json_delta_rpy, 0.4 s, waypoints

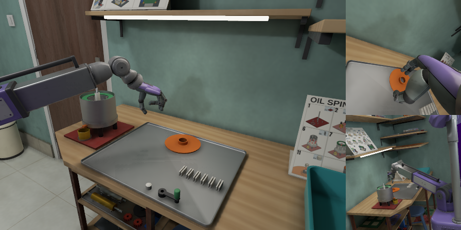R 756 -338 162, 9 -5 -99, 86 -49 10, 55, tips 15 12 122, 24 82 123, 6 82 123, -8 32 78, -18 33 70. Base. Camera 138 -869 484, 76 52 -39, 58 -81 3

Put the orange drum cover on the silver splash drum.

{"arm": {"position": {"x": 58.4, "y": -118.2, "z": -97.2}, "rotation": {"roll": 3.0, "pitch": 5.3, "yaw": 8.2}, "thumb": {"thumb_x": 0.0, "thumb_y": -0.2, "thumb_z": 0.0}, "index": {"index_x": 0.1, "index_y": 0.0, "index_z": 0.0}, "middle": {"middle_x": 0.0, "middle_y": 0.1, "middle_z": 0.0}, "ring": {"ring_x": 0.0, "ring_y": -0.2, "ring_z": -0.8}, "little": {"little_x": 0.3, "little_y": 0.3, "little_z": 0.3}}, "base": {"forward": 0.0, "left": -0.1, "turn_left": 0.0}}
